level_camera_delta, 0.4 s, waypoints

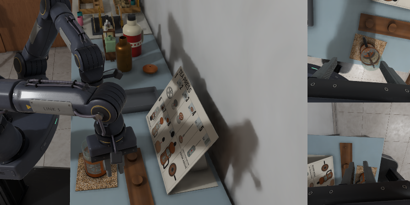R -94 613 480, 0 100 0, -94 0 -33, 20. L -191 680 776, 0 100 0, 30 0 -95, 103. Base. Camera 912, 1 63 78, 100 -1 0

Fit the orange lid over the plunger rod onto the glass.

R500500500 L541538647500494500500
